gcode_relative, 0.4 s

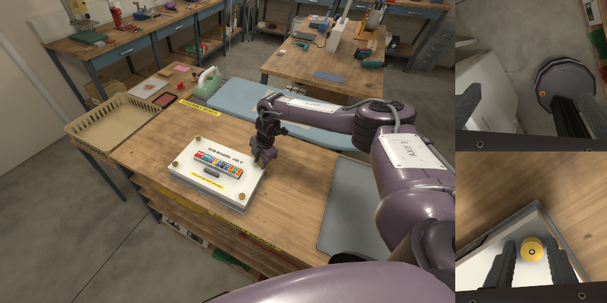R 550 -330 949, 0 0 -100, -98 -21 0, 34. L 367 430 1221, 0 0 -100, 22 -98 0, 110. Base. Head -21 49. Camera 129 -27 1597, 61 -23 -75, -35 -94 0

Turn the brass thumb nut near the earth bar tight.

T1 G91 G1 X-0.1 Y-0.2 Z-0.5 A0.1 B0.2 C49.2 S33.5
